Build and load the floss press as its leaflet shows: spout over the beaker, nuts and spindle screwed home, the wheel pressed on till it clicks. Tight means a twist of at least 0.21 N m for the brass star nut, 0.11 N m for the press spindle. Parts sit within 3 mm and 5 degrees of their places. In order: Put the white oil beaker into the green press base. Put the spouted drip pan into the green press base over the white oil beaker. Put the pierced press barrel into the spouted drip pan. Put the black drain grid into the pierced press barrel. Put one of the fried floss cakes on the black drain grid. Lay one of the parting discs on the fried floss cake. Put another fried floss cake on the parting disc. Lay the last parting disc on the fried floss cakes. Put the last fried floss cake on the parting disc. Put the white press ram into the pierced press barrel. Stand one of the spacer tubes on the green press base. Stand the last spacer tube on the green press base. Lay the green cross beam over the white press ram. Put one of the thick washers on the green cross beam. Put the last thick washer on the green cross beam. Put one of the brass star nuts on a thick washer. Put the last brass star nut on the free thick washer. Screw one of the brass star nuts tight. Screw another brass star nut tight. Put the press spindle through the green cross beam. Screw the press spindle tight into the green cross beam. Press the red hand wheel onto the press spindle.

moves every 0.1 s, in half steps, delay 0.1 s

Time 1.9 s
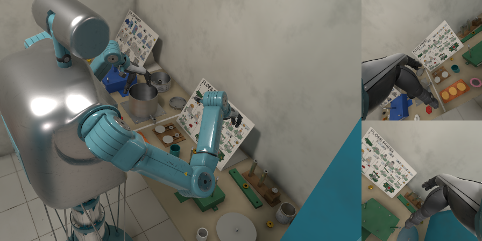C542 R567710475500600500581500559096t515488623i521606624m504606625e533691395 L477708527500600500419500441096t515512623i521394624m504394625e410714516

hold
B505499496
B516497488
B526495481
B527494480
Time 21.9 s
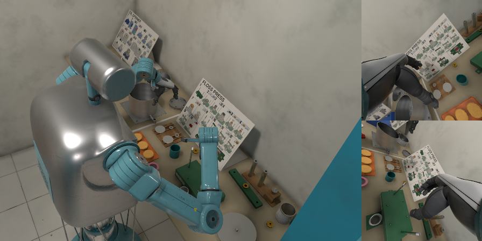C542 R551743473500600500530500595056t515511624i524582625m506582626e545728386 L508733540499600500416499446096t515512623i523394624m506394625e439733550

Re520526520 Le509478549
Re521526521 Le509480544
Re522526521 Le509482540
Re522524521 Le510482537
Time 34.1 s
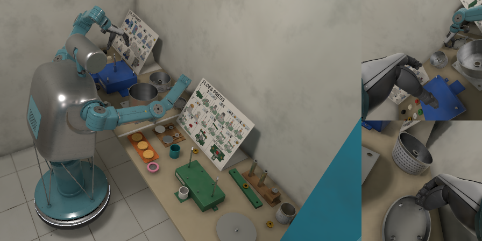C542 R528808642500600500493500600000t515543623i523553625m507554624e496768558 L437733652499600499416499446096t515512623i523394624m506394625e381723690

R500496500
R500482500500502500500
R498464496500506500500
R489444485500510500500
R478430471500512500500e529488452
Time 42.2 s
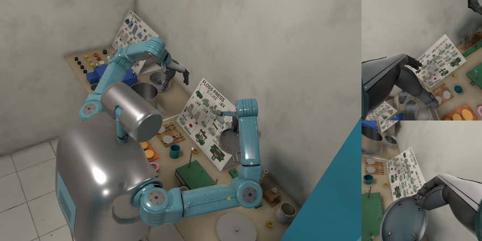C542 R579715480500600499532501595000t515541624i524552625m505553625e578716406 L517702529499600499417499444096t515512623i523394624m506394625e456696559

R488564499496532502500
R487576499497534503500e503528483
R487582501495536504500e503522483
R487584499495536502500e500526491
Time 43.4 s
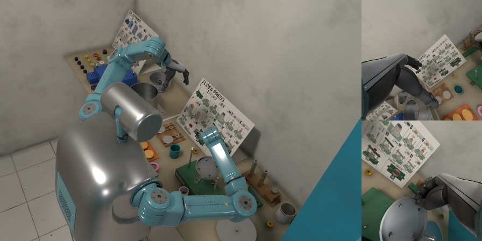C542 R571767479491600496588510547000t515541624i524552625m505553625e578734403 L517702529499600499417499444096t515512623i523394624m506394625e456696559

R488584499497534503500e483546516
R491572500497528503500e484540514
R496558500499522503500e488532508
R497540499499514503500e493520503
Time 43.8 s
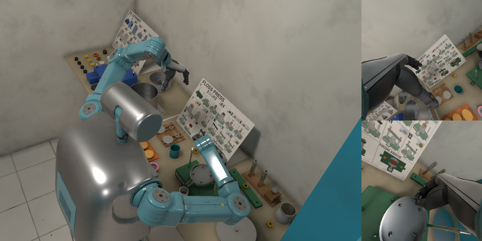C542 R568783479488599497596513525000t515541624i524552625m505553625e575743406 L517702529499600499417499444096t515512623i523394624m506394625e456696559

R498524501t504528486i496488495
R500508500500500500500
hold
hold
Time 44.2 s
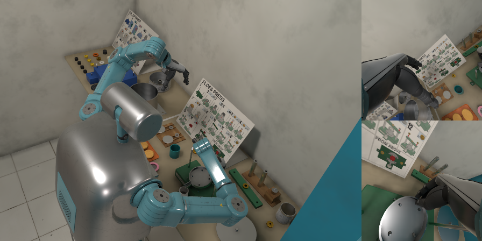C542 R568788479487599497597513522000t515541624i523553625m505553625e573746406 L517702529499600499417499444096t515512623i523394624m506394625e456696559

hold
hold
hold
hold
R502504504500496504500
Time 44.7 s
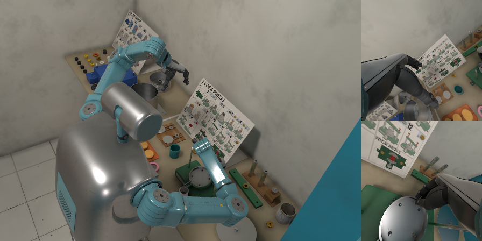C542 R568788479487599497597513522000t515541624i523553625m505553625e573746406 L517702529499600499417499444096t515512623i523394624m506394625e456696559

R504510505499494507500
R504518505500492509500
R503522501499492507500
R500524500500496504500
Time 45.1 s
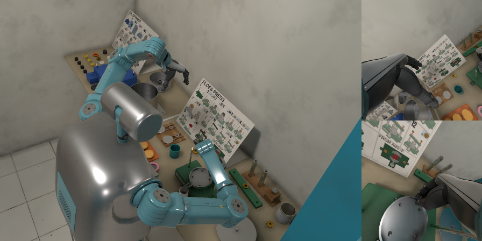C542 R569791480483598496595517526000t515541624i523553625m505553625e573747405 L517702529499600499417499444096t515512623i523394624m506394625e456696559

R500524500
R500518500
R500510500
R500504500
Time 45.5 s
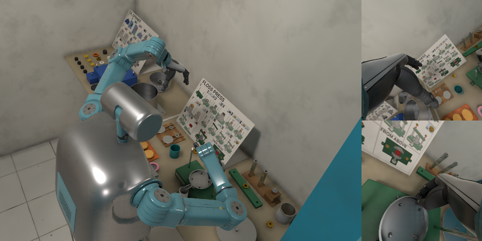C542 R569795480482598496594518527000t515541624i523553625m505553625e573749404 L517702529499600499417499444096t515512623i523394624m506394625e456696559

hold
hold
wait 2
R500500496500506500500t503527486
R501500493500512500500
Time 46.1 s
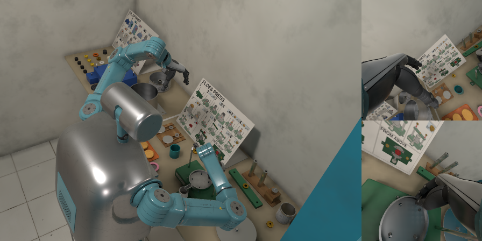C542 R569796480482598496595518527000t515542624i523553625m505553625e573750404 L517702529499600499417499444096t515512623i523394624m506394625e456696559

R502500495500510500500
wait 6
Rt501514494i499494497m500495497
Rt500499500i500499500m500499500
Ri500501500m500501500
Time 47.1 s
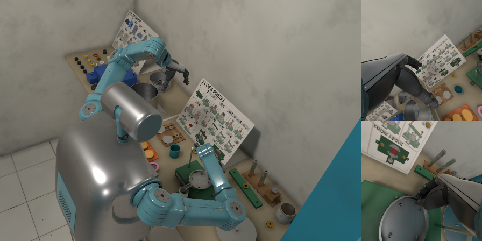C542 R569796479482598497596518521000t515541624i523553625m505553624e572750404 L517702529499600499417499444096t515512623i523394624m506394625e456696559

Rt500499500i500502500m500502500
Rt500499500i500503500m500503500
Rt500498500i500503500m500503500
Rt500491500i500509500m500508500
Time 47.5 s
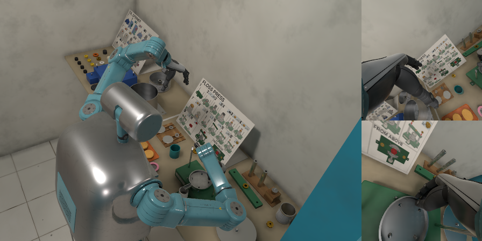C542 R569796479482598497596518521002t515538624i523555625m505555625e572750404 L517702529499600499417499444096t515512623i523394624m506394625e456696559

Rt501486500i500513500m500514501
Rt501482500i500515500m501517501
Rt500482500i501518500m501518500
Rt500482500i501519500m501518500
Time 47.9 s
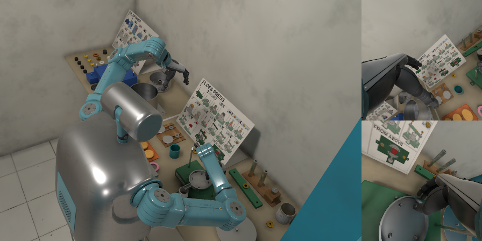C542 R569796479482598497596518521028t515525624i523568625m506569625e572750404 L517702529499600499417499444096t515512623i523394624m506394625e456696559

Rt500482500i501519500m500518500
Rt500482500i500516500m500517500
Ri500511500
hold
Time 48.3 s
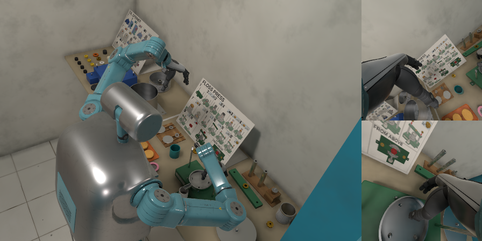C542 R569796479482598497596518521074t515503625i524592626m506592626e572750404 L517702529499600499417499444096t515512623i523394624m506394625e456696559

hold
R498492501
R498478501
R511464495500502500500
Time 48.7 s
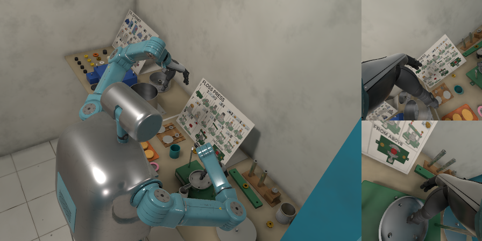C542 R569796479482598497596518521086t515496624i524597626m506597625e572750404 L517702529499600499417499444096t515512623i523394624m506394625e456696559

R534456483499506498500
R561462470500510496500e517470470
R585476459500512496500e517472455
R600488455500514496500e514480448
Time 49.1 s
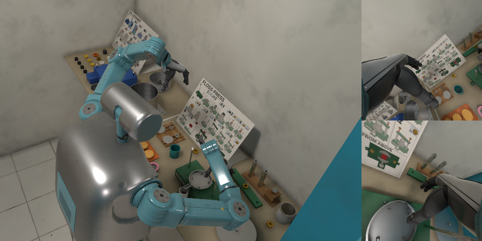C542 R576787476483599498597517518086t515496624i524597626m506597625e575745401 L517702529499600499417499444096t515512623i523394624m506394625e456696559

R604494453499514494500e510484449
R604498453499514494500e506486455
R603500451501514493500e504486461
R601500452501514493500
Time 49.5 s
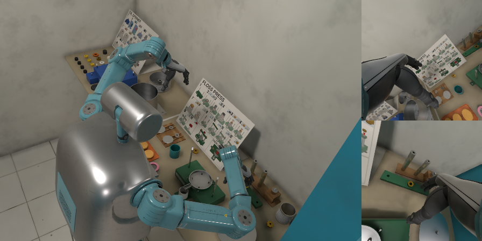C542 R597786466487599499599513507086t515496624i524597626m506597625e577741391 L517702529499600499417499444096t515512623i523394624m506394625e456696559

R601502452499514494500
R604502453499514494500
R604502453499514492500
R601502452499514492500
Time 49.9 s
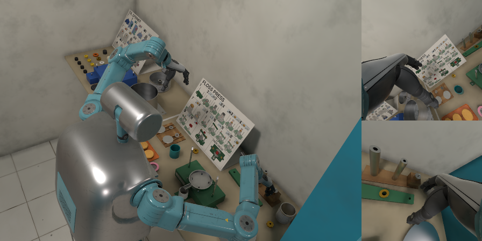C542 R619786456491600500600509497086t515496624i524597626m506597625e577739386 L517702529499600499417499444096t515512623i523394624m506394625e456696559

R602504454500514491500
R595504457500514491500e505488511
R582502463499514492500
R564502471499514494500
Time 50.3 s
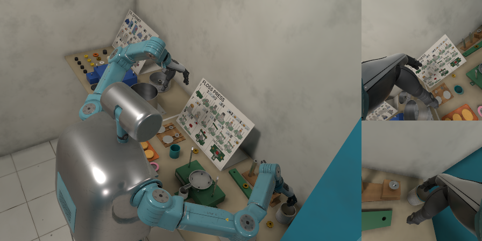C542 R641787445496600500599504487086t515496624i524597626m506597625e578738386 L517702529499600499417499444096t515512623i523394624m506394625e456696559

R542502481499512494500
R523500492
R508500499
hold
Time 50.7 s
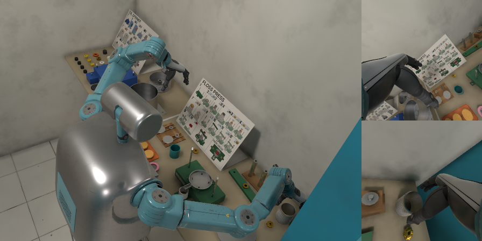C542 R651787440499600500598501479086t515496624i524597626m506597625e578737390 L517702529499600499417499444096t515512623i523394624m506394625e456696559

hold
R500500500500502500500
hold
hold
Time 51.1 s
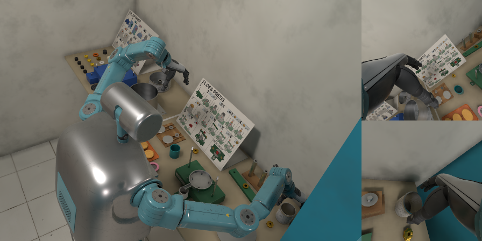C542 R651787440499600500598501478086t515496624i524597626m506597625e578737390 L517702529499600499417499444096t515512623i523394624m506394625e456696559

hold
hold
hold
R499500503
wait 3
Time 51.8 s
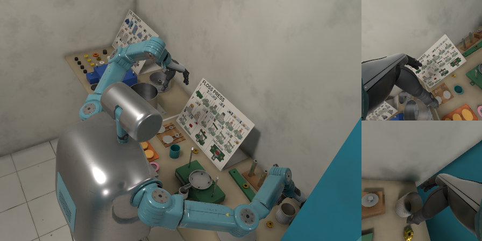C542 R651787441499600500598501478086t515496624i524597626m506597625e578737391 L517702529499600499417499444096t515512623i523394624m506394625e456696559

R502508504
R501520506
R499534507499498498500
R499542503
R500534500
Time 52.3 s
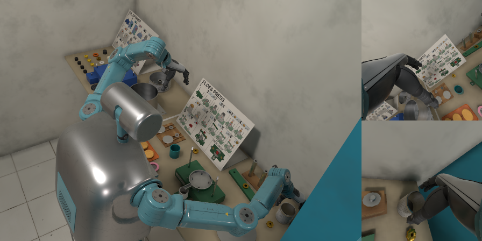C542 R651791442500600500598500479086t515496624i524597626m506597625e578738392 L517702529499600499417499444096t515512623i523394624m506394625e456696559

R500520500
R500508500
hold
hold
